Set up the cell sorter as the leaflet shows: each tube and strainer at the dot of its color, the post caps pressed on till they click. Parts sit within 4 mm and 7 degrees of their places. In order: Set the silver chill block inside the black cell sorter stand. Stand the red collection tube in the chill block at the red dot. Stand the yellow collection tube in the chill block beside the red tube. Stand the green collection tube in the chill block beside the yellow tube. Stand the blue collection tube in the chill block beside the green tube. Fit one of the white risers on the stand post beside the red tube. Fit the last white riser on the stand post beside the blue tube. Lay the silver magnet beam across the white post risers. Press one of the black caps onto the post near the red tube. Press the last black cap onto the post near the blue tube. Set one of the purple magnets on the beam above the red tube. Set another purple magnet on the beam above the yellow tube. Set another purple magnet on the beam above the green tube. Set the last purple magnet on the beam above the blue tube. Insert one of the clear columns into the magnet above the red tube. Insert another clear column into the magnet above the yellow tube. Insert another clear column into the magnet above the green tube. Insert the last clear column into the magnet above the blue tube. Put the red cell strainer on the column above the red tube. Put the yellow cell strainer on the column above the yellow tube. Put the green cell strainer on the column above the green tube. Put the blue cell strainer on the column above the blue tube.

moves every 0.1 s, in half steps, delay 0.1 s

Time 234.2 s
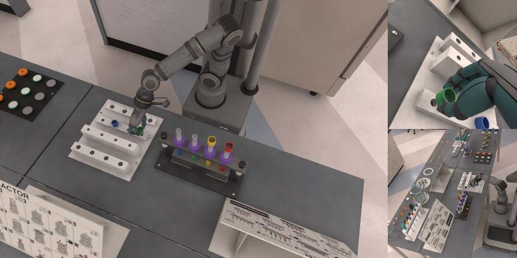C559 R452730383500600500439500420019t513523604i520554606m505554605e533657437

R567380494500488500500e585528487
R579382492500486500500t500507498e580530495
R587386486500486500500i499497499e569528500
R591390480501484497500e558524504
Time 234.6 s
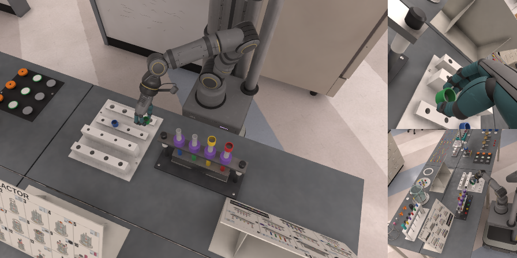C559 R462710382499600500444499417019t513523605i520554606m505555605e547662434

R594394472501482497500e544520506
R595400463501482497500e531514507
R595404452499480498500t500506499e518508508
R594410440499480498500e506502504
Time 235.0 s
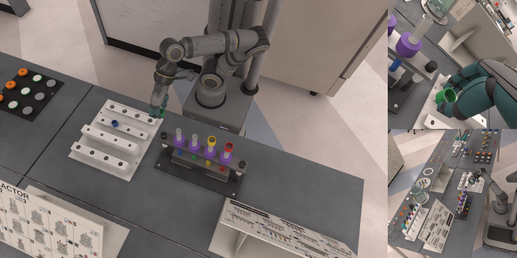C559 R478692378499600500452500412019t512523604i520554605m505555605e556665435

R591416428499478498500e491496499
R588424414501478497500e479490491
R581440406499478498500e471488486
R571460404499480498500e468488479
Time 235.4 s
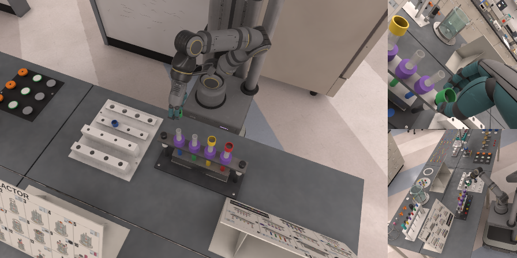C559 R493678367499600500462500407019t512523605i520554605m505554605e556665435

R554488415499484498500
R534512441499490498500
R516522465
R505518485
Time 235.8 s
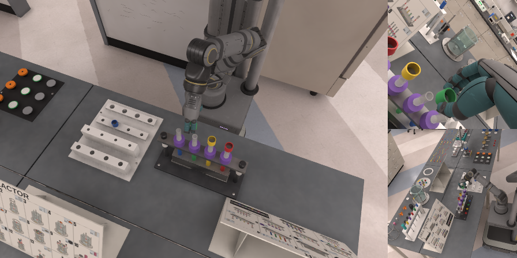C559 R504673353500600501472501404019t512523605i520554605m505554605e551664432

R500508494498498501500
hold
hold
R498500501
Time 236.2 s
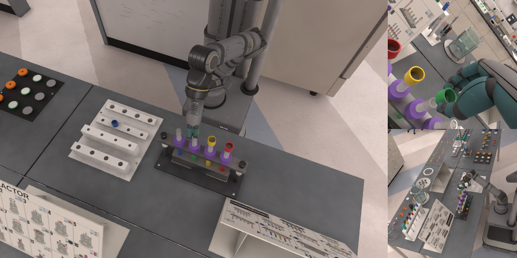C559 R504676351500600500473500404019t512523605i520554605m505554605e552664432

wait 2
R498504501498500501500
R499506503
R501510502
R500510500498500501500
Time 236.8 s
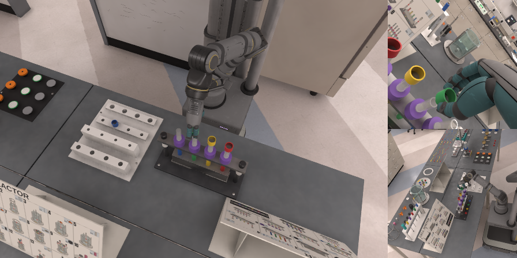C559 R504676351499600499473499404019t512523605i520554605m505554605e553664432

R499512498
R497510499
R498510501
R498512501
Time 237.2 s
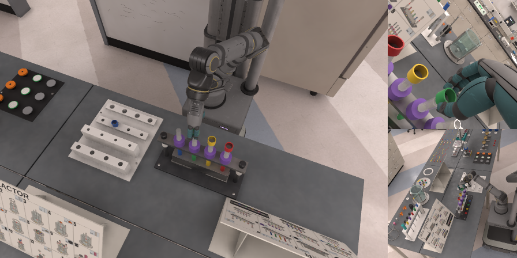C559 R505678351499600498473498404019t512523605i520554605m505554605e554665433

R498512501
R497514499
R497514499
R497512499
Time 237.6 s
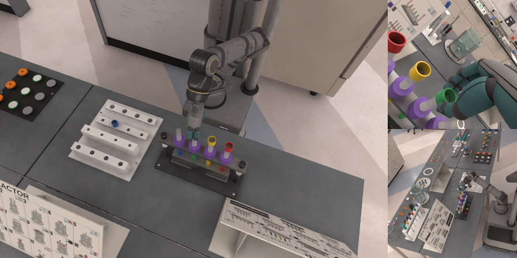C559 R505680351499600498473498404019t512523605i520554605m505554605e555665433

R497508499
R498504501
hold
hold
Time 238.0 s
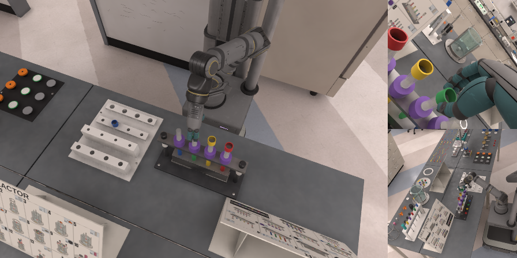C559 R505682351499600498473498404019t512523605i520554605m505554605e555665434

hold
R497500499t501505499m500498499
Rt500502500i500499500m500499500
R497498499t500499500i500501500m500501500
R497496499t500499500i500502500m500501500
R497486499t500498500i500502500m500502500
R496474502t500498500i500503500m500503500
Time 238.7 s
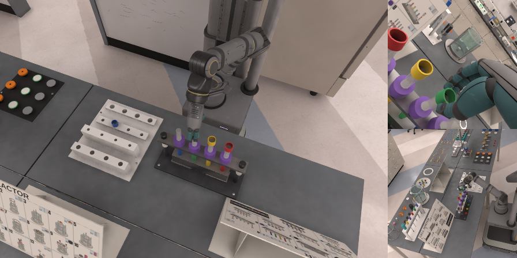C559 R505681351499600498473498404022t512521605i520556605m505556605e555665434

R480460510500504500500t500495500i500506500m500506500
R461456520500508500500t500490500i500511500m500511500e478492489
R428476536500514500500t500490500i500511500m500511500e477492492
R403506548502518499500e482492494
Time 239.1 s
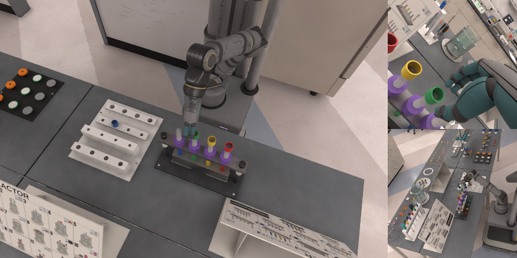C559 R501675353499600498471498404037t512514605i520564606m505564605e553664433

R389536556502520499500e485492500
R385552558502520499500e485492500
R387562557500520500500e482492499
R389566556500520500500e476492499
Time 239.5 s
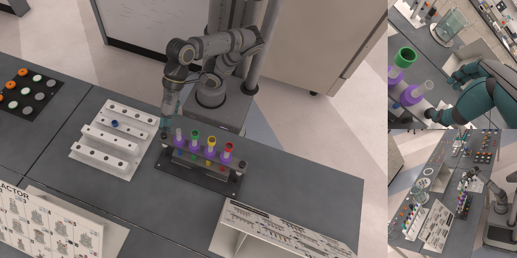C559 R484681362499600499460499408047t512509605i520569605m505569605e550663432

R391570556500520500500e471490499
R393572555500520500500e463488500
R393574555502520499500e457486500
R395576554502520499500
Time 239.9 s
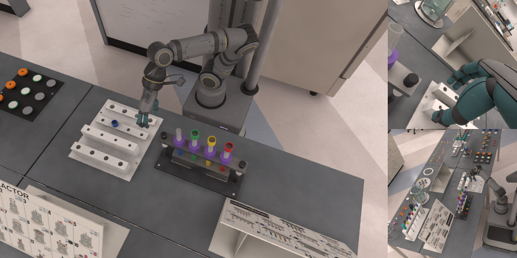C559 R466692372500600499450499413048t512509605i520569605m505569605e545661432

R396578553502520499500
R398578552501520502500
R399582550501518502500
R399584550501518502500
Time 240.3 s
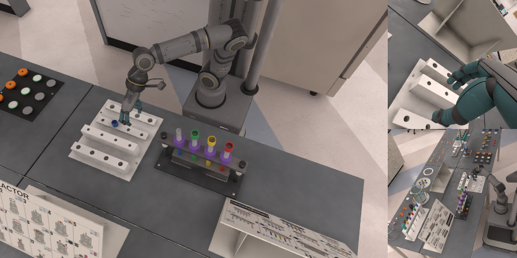C559 R449705381500600500441500419048t512509605i520569605m505569605e535658434

R401586549500518500500
R405588548500518500500
R414586544500516500500
R426582535501514502500
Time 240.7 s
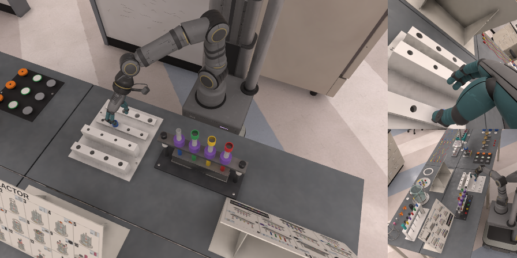C559 R433720389501600500433501426048t512509605i520569605m505569605e519656442

R447570524501510502500
R467556514
R483534505
hold
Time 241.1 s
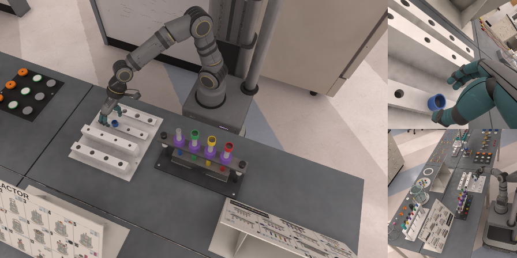C559 R424731394501600500429501430048t512509605i520569605m505569605e506659450

R497504499
hold
hold
R500512500t501505500i500495500m500495500
R500524500498502501500
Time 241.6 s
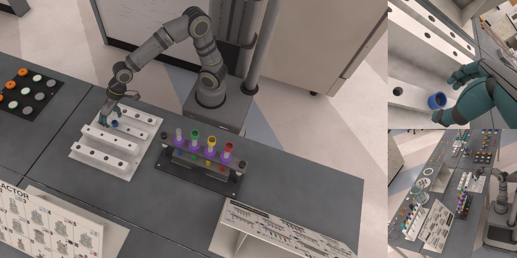C559 R424733394500600500429501430047t512509605i520569605m505569605e504659450

R502532499t500505500i500495500m500495500
R501528497t500505500i500495500m501495500
R501518497500500500500t500505500i500495500m501495500
Rt500505500i500494500m500495500
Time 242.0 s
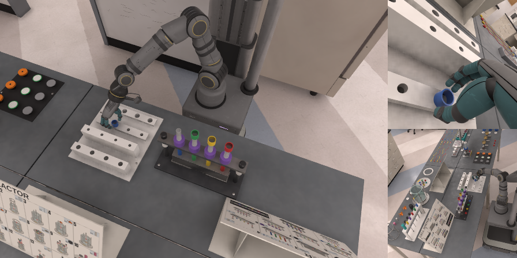C559 R424737394500600500428500430035t513516605i520563606m505563605e503660451

R500502500t500505500i500494500m500494500
Rt500505500i500494500m500495500
Rt500506500i500494500m500494500
Rt500506500i500494500m500494500
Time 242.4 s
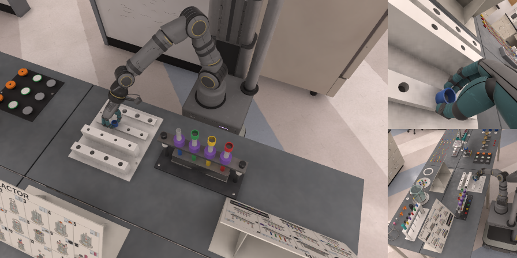C559 R424738394500600500428500430022t513521605i520556606m506556606e503660451

Rt500502499i500498499m500499499
Rt500507498i500497499m500498499
Rt501512496i499496498m500496497
Rt501514496i499494498m499494498
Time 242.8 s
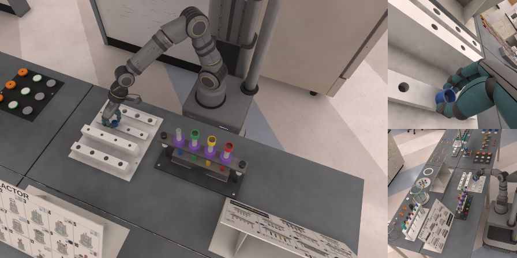C559 R424738394500600500428500430020t513522605i520554605m506555605e503660451

hold
Ri499493498
hold
hold
R499480498t501510498i499495499m500495498e506498504
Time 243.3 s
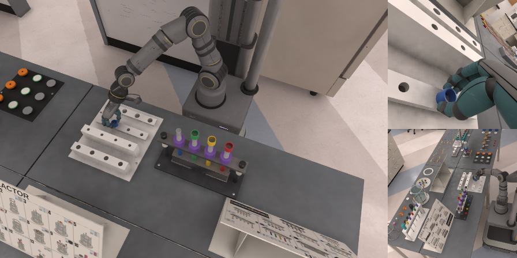C559 R424738394500600500428500430018t513524604i520554605m505555605e503660451

R501456497t501508498
R510426494500498500500m501496498
R523408486500496500500t501507498i499496499m501497499
R542398476500492500500
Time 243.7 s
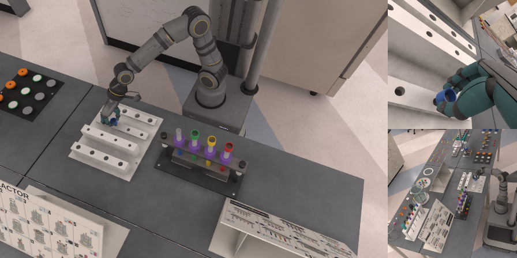C559 R424732394500600500429500430019t513523605i520554605m505554605e505659451

R560394467500488500500t500507498
R574398459502486499500i499497499
R582402453502484499500t501506499
R587406449499484498500
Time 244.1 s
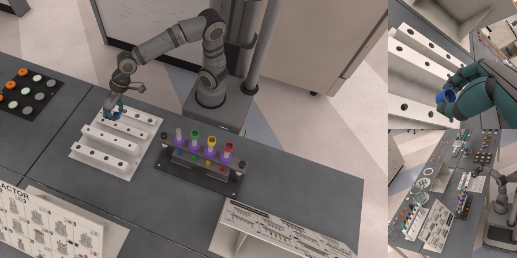C559 R433715389499600500432500426019t513522604i520554605m506555605e519656442

R591410448499482498500
R595414448499482498500m500498499e571514467
R597416447500482500500e563516474
R598420445500482500500e555516482
